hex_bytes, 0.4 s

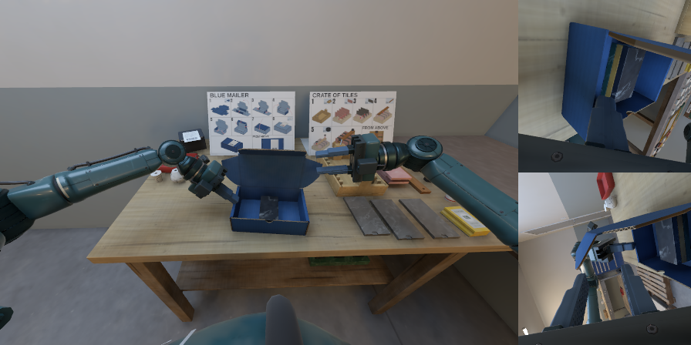R 161 250 373, -96 24 17, 23 97 -5, 40. L -75 374 364, 71 70 -8, 70 -71 -7, 0. Base. Head 6 37. Camera 455, 0 60 80, 100 0 0

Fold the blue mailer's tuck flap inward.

90096D6A24F57187ACFF88B57DD5C9800800800FFF800800800800800
